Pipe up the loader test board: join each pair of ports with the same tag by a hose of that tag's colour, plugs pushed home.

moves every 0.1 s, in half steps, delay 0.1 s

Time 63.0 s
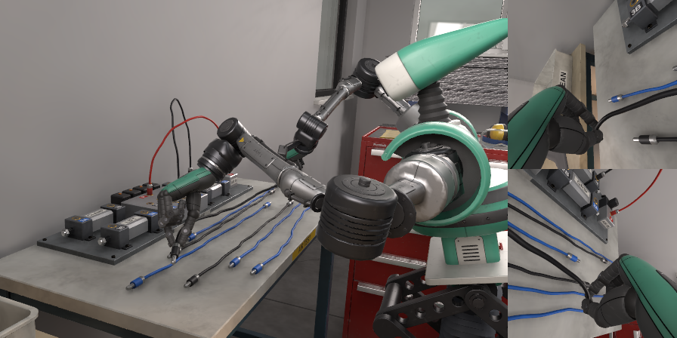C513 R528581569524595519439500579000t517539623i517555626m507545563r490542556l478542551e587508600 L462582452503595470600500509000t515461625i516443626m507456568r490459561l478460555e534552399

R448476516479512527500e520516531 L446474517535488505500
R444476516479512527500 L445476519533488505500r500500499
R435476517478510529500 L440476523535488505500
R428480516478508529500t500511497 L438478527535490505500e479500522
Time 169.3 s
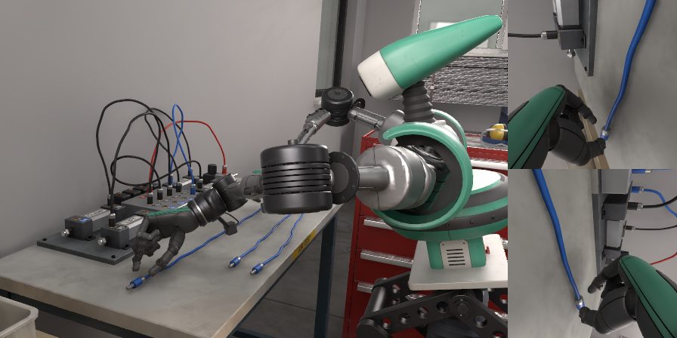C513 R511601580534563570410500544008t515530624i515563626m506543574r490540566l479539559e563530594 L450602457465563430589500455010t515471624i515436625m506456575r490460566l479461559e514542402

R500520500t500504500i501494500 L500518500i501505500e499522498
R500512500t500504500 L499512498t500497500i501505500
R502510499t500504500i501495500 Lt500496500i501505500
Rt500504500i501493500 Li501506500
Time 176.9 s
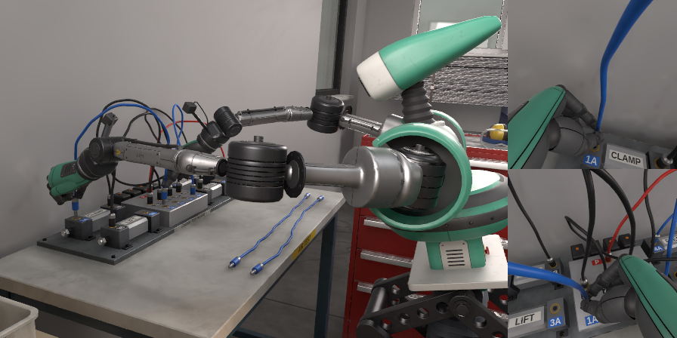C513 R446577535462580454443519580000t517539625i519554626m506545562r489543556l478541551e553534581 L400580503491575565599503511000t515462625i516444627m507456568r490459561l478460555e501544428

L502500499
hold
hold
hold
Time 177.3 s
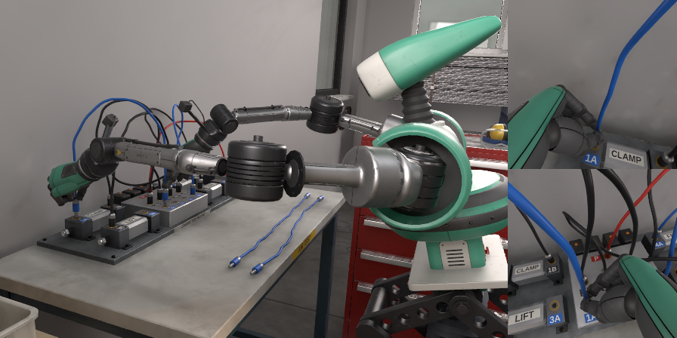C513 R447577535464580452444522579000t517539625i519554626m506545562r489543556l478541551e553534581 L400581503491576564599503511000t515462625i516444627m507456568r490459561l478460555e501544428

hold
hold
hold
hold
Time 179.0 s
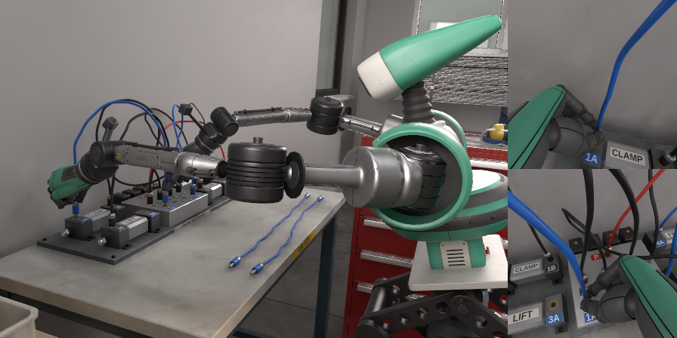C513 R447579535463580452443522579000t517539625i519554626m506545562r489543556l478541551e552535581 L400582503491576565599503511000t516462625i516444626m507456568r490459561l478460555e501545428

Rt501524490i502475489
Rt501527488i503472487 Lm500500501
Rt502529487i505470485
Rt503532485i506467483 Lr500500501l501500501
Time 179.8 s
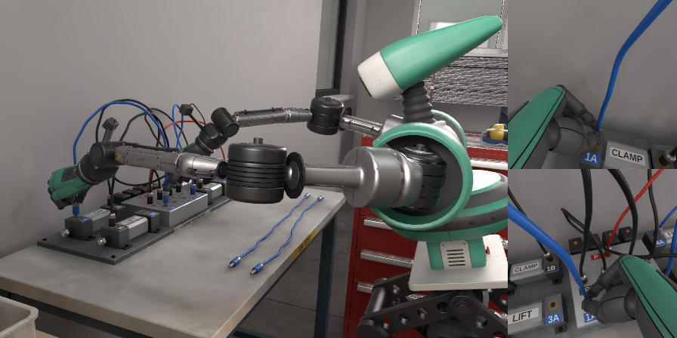C513 R447579535463580452443522579000t516539625i516554626m506545562r489543556l478541551e553535581 L400582503491576565599503511000t516462625i516444626m507456570r490459562l479460556e501545428

R501510497516500511500
R500510496518500512500 L500510500498500501500
R500510496518500512500
R500512496518500512500t503530486i506468484 L498510501
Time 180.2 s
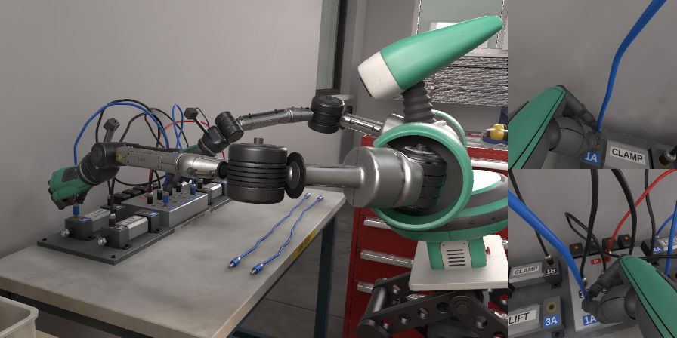C513 R447580535456581462442507581000t516539625i516553626m506545562r489543556l478541551e553533581 L400583503490576564599504511000t516462625i516444626m507456570r490459562l479460556e501545428

R499514498518500512500t503529487i506470485m500500501e498488490 L498514501
R497524499511500506500t503530486i506469484l501500501 L498524501
R498536501t503531485i506468483 L498530501498500501500
R498544501502502499500t503532484i506467482 L498544501
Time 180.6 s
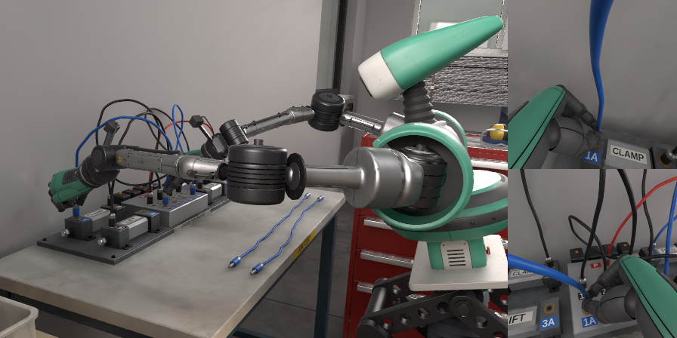C513 R447581534451581468442496581000t516540625i517554626m506545563r489543556l478541551e552532580 L400584503489576565599505511000t516462625i516444626m507456570r490459562l479460556e501546428

R498558501t502528487i505470485 L498558501
R496562500t501523491i504475489 L496562502
R494560501t501524490i504474488m500500501r500500501 L495556504
Rt501525489i504473487 L495556504
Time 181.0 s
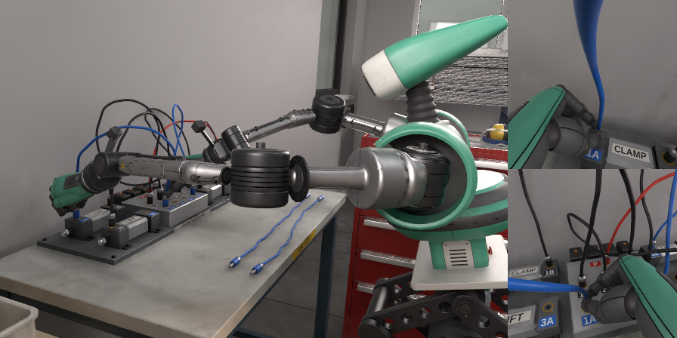C513 R447583534448580469442494582000t516540625i517554626m506545564r489543557l478541551e552534580 L400586503487574566599507511000t519462625i516443627m507456570r490459562l479460556e501548428

Rt501526488i504471486 L495552504
R494540501t502527488i505470486 L495538504
R494526501t502528487i505469485 L496524506e499492503
R494512502t502530486i505469484 L496510506e501488502
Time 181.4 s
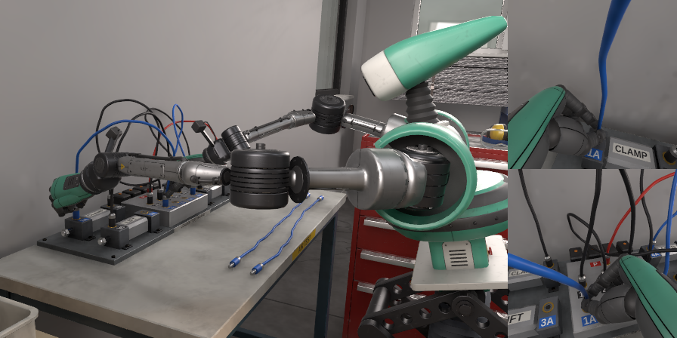C513 R447583534450581469442495582000t516539625i517553626m506545564r490543557l478541552e552534580 L400586503488575565599506511000t519462625i516443627m507456570r490459562l479460556e501547428

R496500502t502526489i505473487 L498498505e501488502
R496494502t501521492i503479491l500500501 L498494505
R499492503t501520493m500500501r500499501 L500490504
Rt502521492i504478491 L502490504
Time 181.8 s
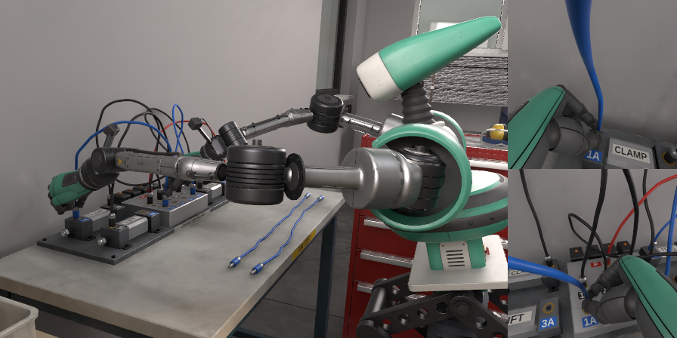C513 R447582534452582469442496581000t516539625i517554626m506545564r490543558l478541552e552533580 L400585503490577564599504511000t517463625i516445626m507456570r490459562l479460556e501545428

R501494502t501522491i503476490
Rt502523490i504475489r500500499 Lt499491497
Rt502525490i504474489
Rt502526489i505473488
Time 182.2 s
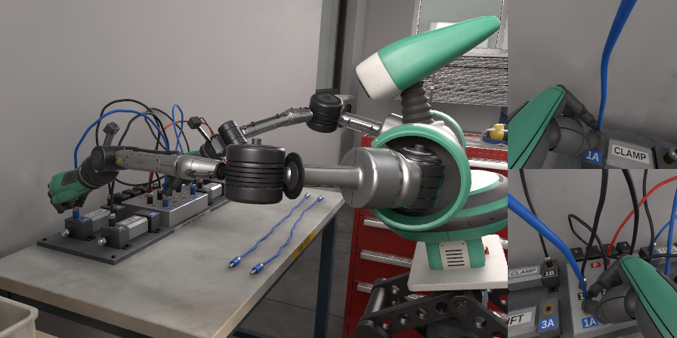C513 R446582535452582469442496582000t515539625i516554626m506545565r490542558l478541553e552533580 L400585503490577563599504511000t517463625i516445626m507456570r490459562l479460556e501545428

Rt502527488i505472487
Rt503528488
Rt503529487i506470486m500500499
Rt503530487i506469485l501500499
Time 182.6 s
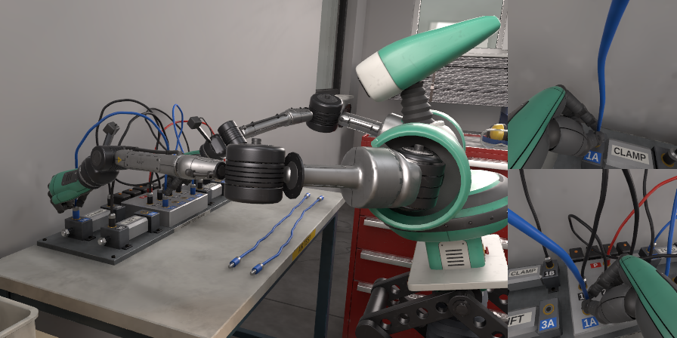C513 R446582535452582469442496582000t515539625i516553626m506545565r490542557l478541553e552533580 L400585503490577563599504511000t516463625i516446626m507456570r490459562l479460556e501545428

Rt503531486i506468484r500501499
Rt504532485i507468483m500500499
Rt504533484i507467482
Ri507466482
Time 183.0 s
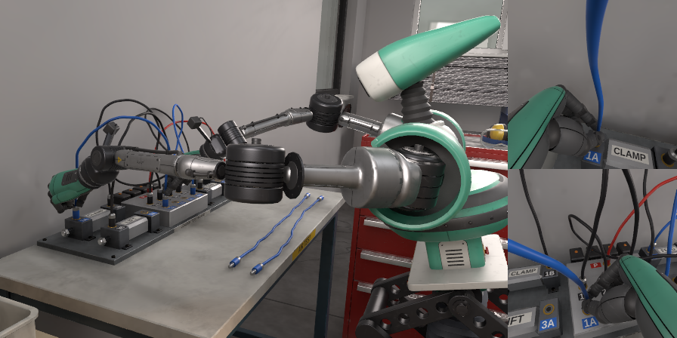C513 R446582534452582469442496581000t515540625i516554626m506545564r490543557l479541552e552533580 L400585503490577564599504511000t516463625i516446626m507456570r490459562l479460556e501545428

Rt504533484m500500499r500500499
hold
Rl500501499
hold
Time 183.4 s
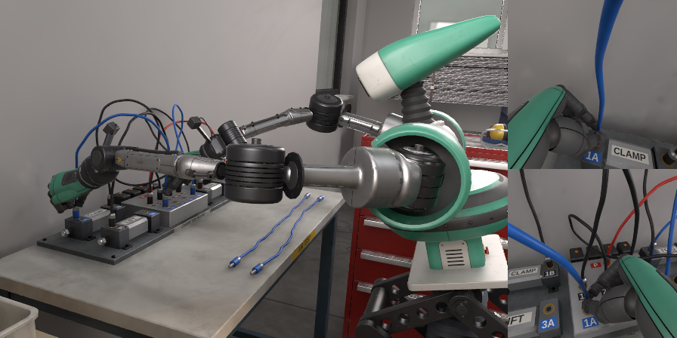C513 R446582534452582469442497582000t515540625i516554626m506545563r490543556l478542551e552533580 L400585503490577564599504511000t516463625i516446626m507456570r490459562l479460556e501545428

hold
Rt504532484i507466482 Lm500500501
Rt502521491i504478490m500500503r500499502l501499502 Lt499496498i501504498m500500502r500500501l500500501
Rt500500497i500499497m500500506r500498506l501497504 Lt499505499i500493499m500500503r500500502l500500502
Rt500487499i499513499m500499510r500497507l501498506 Lt499510499i499487499m500500504
Rt500485500i499514499r500499507l500499504 Lt500511500i499487500r500500502l500500502
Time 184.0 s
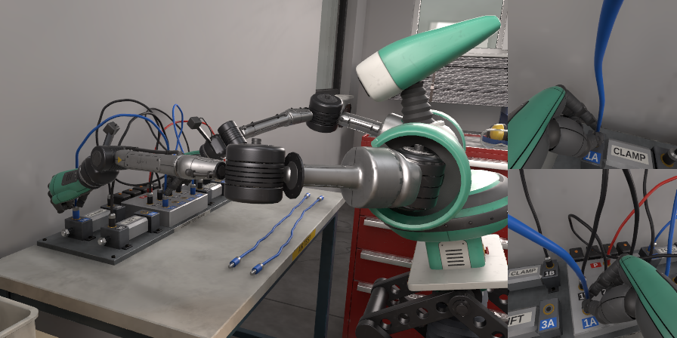C513 R446582535452582469442496582000t515536624i516557625m506544569r490540561l479540555e552533580 L400584504490576564599505511003t515467624i516441625m507456573r490459564l478460558e501545428

Rt500485500i499514499l500500502 Lt500508500i499491500r500500502
Rt500494500i499506500m500500502r500500502l500500502
Rt500499500i500501500r500500502
Rt500502501i500499501l500500502 L499500498l501501501
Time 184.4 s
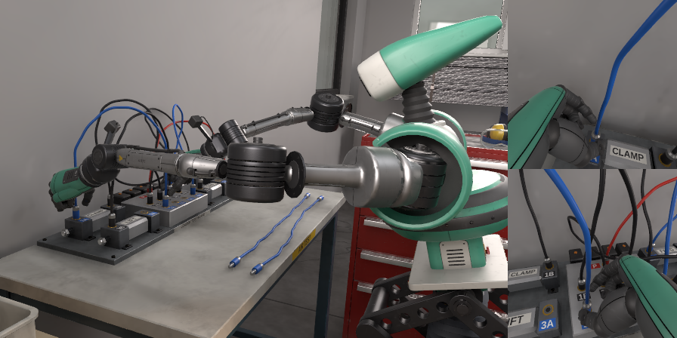C513 R447581535451582469442496582018t515524624i515569625m506544574r490540565l478540557e552533580 L400584503490576564599505511015t515474624i515432625m507456574r490459565l478460559e501545428

R508494503 L503494492
R516488506t500501500 L508488483
R524480509e514482518 L521482473
R530478509l501499501e518478521 L537478464
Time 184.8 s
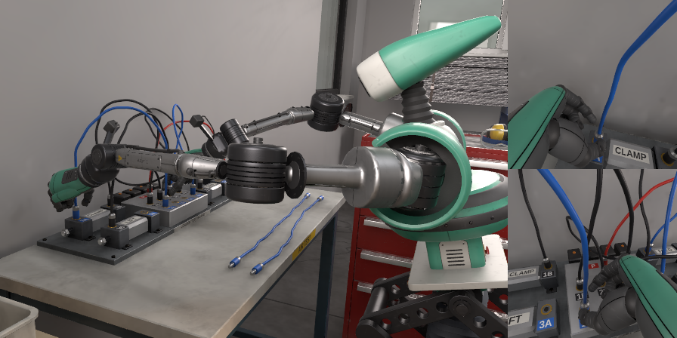C513 R449579536451582469442496582015t515526624i515568626m506544574r490540566l478540559e554531582 L402582500490577563599504511016t515475624i515432625m507456574r490459566l479461560e502544424

R535474506e521476524 L557474456
R538476501 L574476450
R537476495 L587478449
R536478493 L597478452e561500415
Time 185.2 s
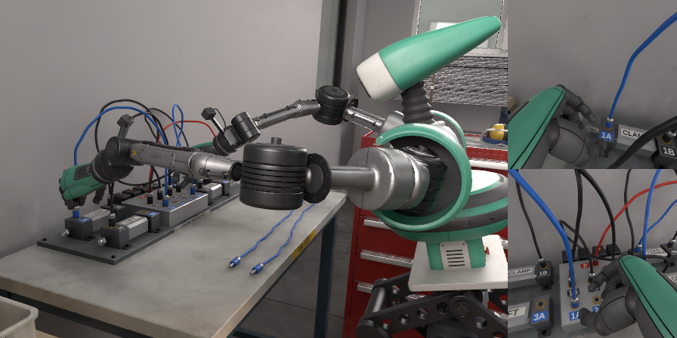C513 R457574536451582469442496582015t515526624i515568626m506544574r490540566l479539560e559526587 L416577489489577563599505511016t515475624i515432625m507456574r490459566l479461560e511542405

R540482496501498497500 L598482455499502498500e563504425
R540482502505498496500 L594484461495504498500e560510437
R541490515509496492500 L582488473488504498500e549510453
R546496530514494487500 L567494484480506500500
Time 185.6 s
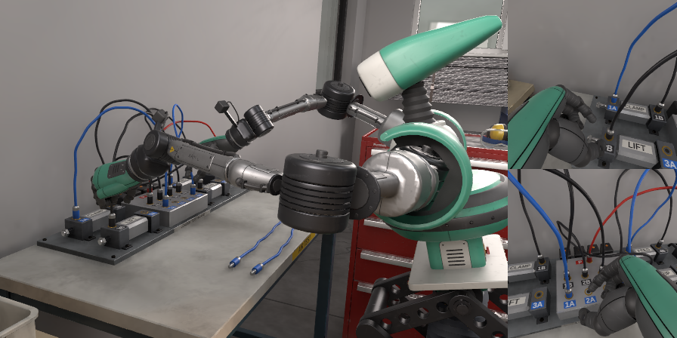C513 R465571536453584471441495581015t515526624i515568626m506544574r490540566l479539560e563523591 L434574481489578561599506510016t515475624i515432625m507456574r490459566l479461560e524544391

R550498546520492485500 L554498498472508501500
R554504555524492481500e537482530 L547498508466508502500
R555506561527490477500e537480525 L542500512462508503500
R556508563529490477500e537484525 L539500514462508503500
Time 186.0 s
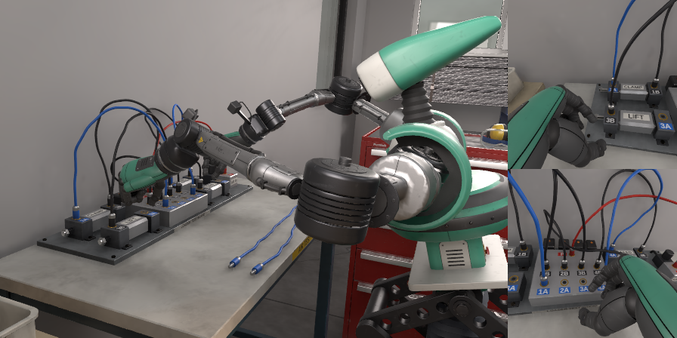C513 R478572549468593484435490575015t515526624i515568626m506544574r490540566l479539560e571519597 L447574480490591541599510503016t515475624i515432625m507456574r490459566l479461560e525543390

R556508563529490477500e539484525 L537504515462510503500
R556506563527490477500 L538502516462510503500
R557508560527490477500 L539504516462508503500
R557510560527490477500 L539504514464508503500
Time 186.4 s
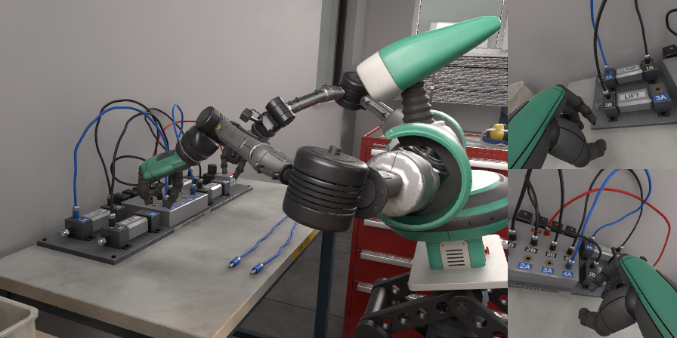C513 R491574563485599503428487568015t515526624i515568626m506544574r490540566l479539560e579517602 L455575482488598515599513493016t515475624i515432625m507456574r490459566l479461560e521540395

R550508555524490481500e533492516 L533504512466506502500
R541506545521492482500e526492510 L528502510472506501500
R529502531516494487500e518494507 L520500506481504502500
R517502519509496492500 L513502505487502501500
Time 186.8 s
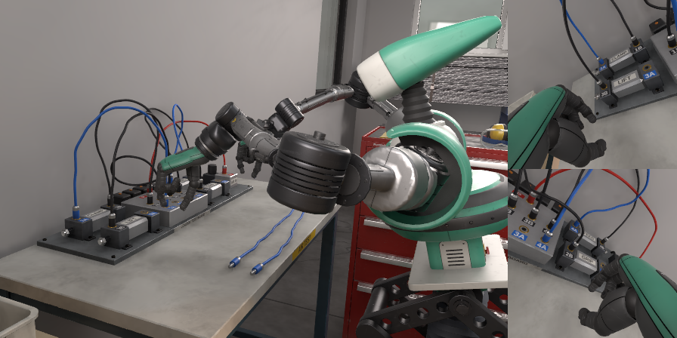C513 R501576573497598517422487561015t515526624i515568626m506544574r490540566l479539560e585515605 L461576483487599495598512487016t515475624i515432625m507456574r490459566l479461560e517537400

R508500508 L505500502494502501500
hold
L500500500
hold
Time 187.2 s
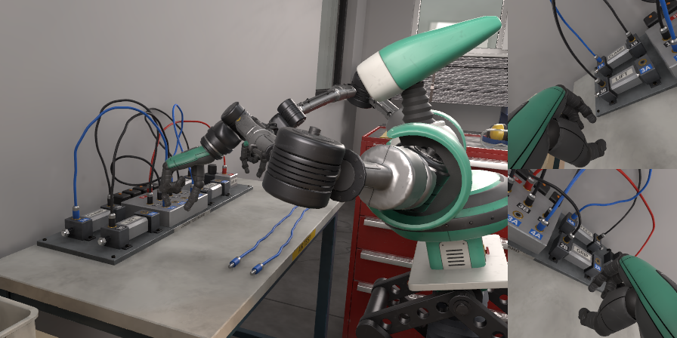C513 R502576574499598519421487560015t515526624i515568626m506544574r490540566l479539560e586515606 L462576484486599492598512486016t515475624i515432625m507456574r490459566l479461560e516536401

R500500500
hold
B497503500
B489509500
B478518499
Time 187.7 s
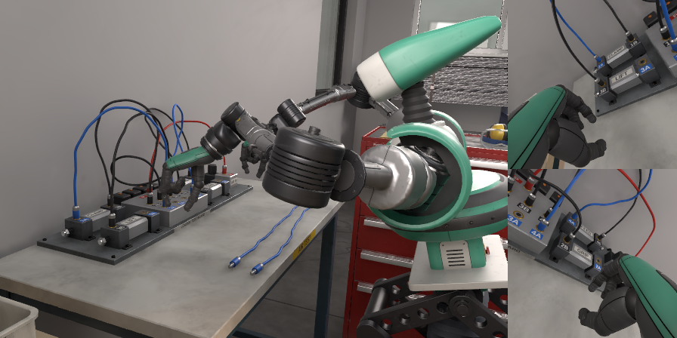C513 R502577573499598518421488560015t515526624i515568626m506544574r490540566l479539560e587516604 L462576482487599492598512486016t515475624i515432625m507456574r490459566l479461560e517536398

B470525499
B465529499
B465528500
B468525499
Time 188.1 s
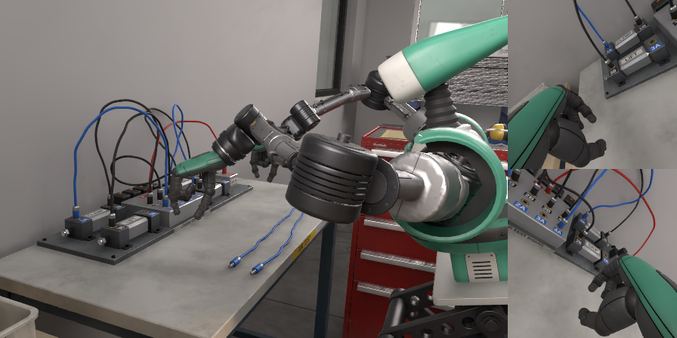C513 R512576556498598519421487560015t515526624i515568626m506544574r490540566l479539560e596515587 L471576465486599492598512485016t515475624i515432625m507456574r490459566l479461560e525536382

B476519499
B486511500
R498502505
hold
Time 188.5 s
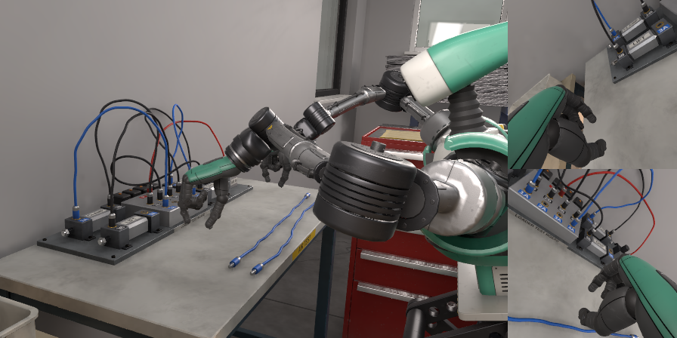C513 R516575548498598519421487560015t515526624i515568626m506544574r490540566l479539560e600515579 L475576457486599493598513485016t515475624i515432625m507456574r490459566l479461560e530536374

hold
hold
hold
hold
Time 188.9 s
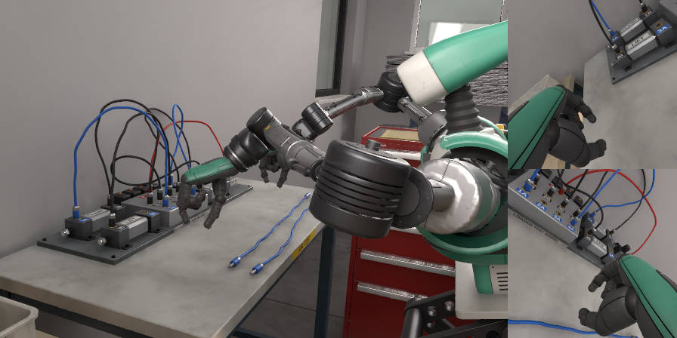C513 R516576548498598519421487561015t515526624i515568626m506544574r490540566l479539560e600515580 L475576458486599492598512485016t515475624i515432625m507456574r490459566l479461560e529536375

hold
hold
R505500511504498498500 L504500505496500500500
R511498521507498495500 L508500509492502501500
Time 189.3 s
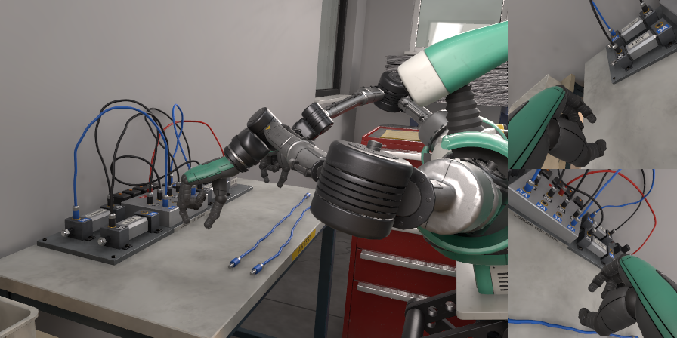C513 R516576550499598521421487560015t515526624i515568626m506544574r490540566l479539560e600516580 L475576458486599490598512485016t515475624i515432625m507456574r490459566l479461560e529536375

R519500540511496491500 L515500520484504503500
R526502554516494486500 L519502529477504503500
R533502571521492484500e538502518 L525502537471506504500
R537500580524490481500 L528504540469508503500
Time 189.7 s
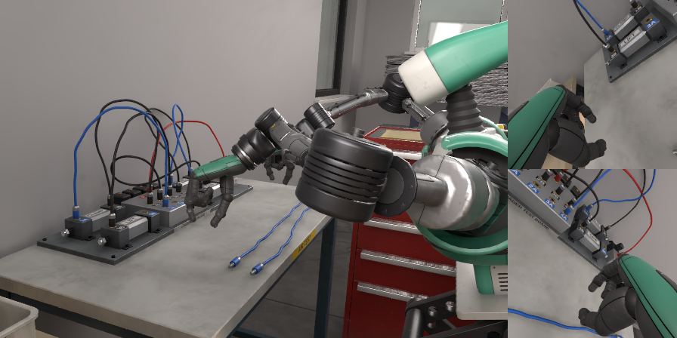C513 R522576561507595531417488555015t515526624i515568626m506544574r490540566l479539560e606516583 L479576463484596476597512480016t515475624i515432625m507456574r490459566l479461560e524532384

R540502583526490480500e542526527 L531504541466508502500
R540504583526490480500e543534529 L531506541464506503500
R539508585524492481500e545540528 L529508542467506504500
R539512584524492481500 L528514540469506503500
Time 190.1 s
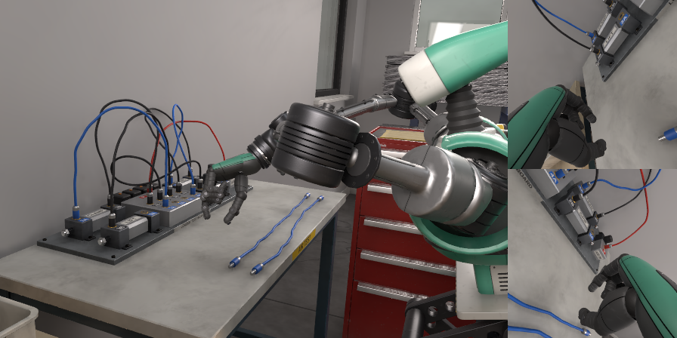C513 R532577583519584551412492546015t515526624i515568626m506544574r490540566l479539560e616523589 L486578472479585452596508471016t515475624i515432625m507456574r490459566l479461560e518527401

R542522580522492481500e547544523 L529524537471506504500e487484580
R541528578521492484500e549552522 L531530537473506503500e495478583
R541538578520492485500e550558520 L531538537475506502500e503472586
R539544575519494488500e549552513 L530544535477506501500e508474588
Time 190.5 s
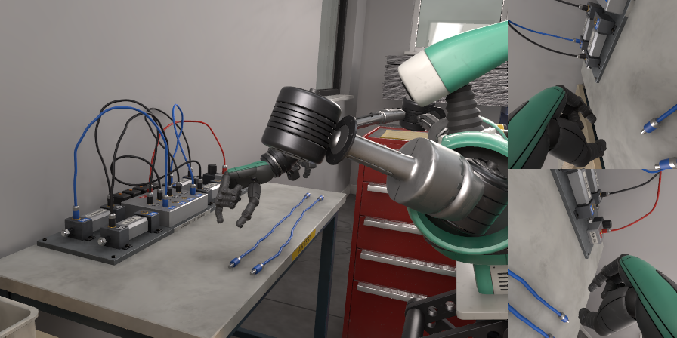C513 R540583598525574563409496541015t515526624i515568626m506544574r490540566l479539560e627534593 L492584479475574438594504467016t515475624i515432625m507456574r490459566l479461560e517522419

R534550564517494488500e541548508 L524548529479504503500e505492576
R527550552515494489500e530538504 L517548523483504501500e500516565
R515546535510496493500 L510548518487502501500e497522549
R506540519507498495500 L504542509492502501500
